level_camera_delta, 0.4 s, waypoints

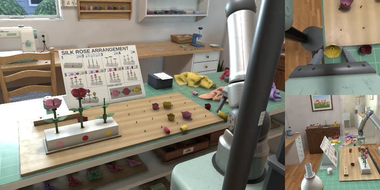R 396 497 978, -42 88 -22, -46 0 89, 66. Camera 526, 1 39 92, 100 -3 0

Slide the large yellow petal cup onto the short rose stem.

R500500500500501499494
